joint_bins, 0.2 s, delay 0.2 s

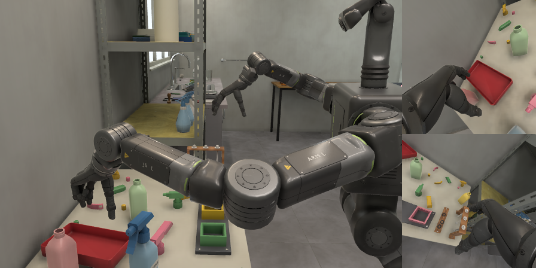R joints 95 77 -70 121 -103 82 -136, 420 -327 300, 1 0 -100, 100 0 1, 96, tips 15 -12 123, 21 106 124, 4 106 125, -13 107 122, -28 104 102. L joints 76 38 -59 61 73 -65 -8, 655 283 171, 1 0 -100, -91 42 -1, 88, tips 15 5 125, 24 -99 126, 6 -98 125, -10 -40 66, -21 -39 60. Torso joints 296. Base. Camera 241 959 564, 21 -94 -26, -97 -22 0

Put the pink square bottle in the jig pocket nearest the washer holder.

129 129 129 130 129 129 129 255 128 128 128 128 128 128 128 128 128 128 128 128 128 128 128 127 130 128 132 128 128 130 234 128 128 128 128 128 128 128 128 128 128 128 128 128 128 128 128 164 109 142
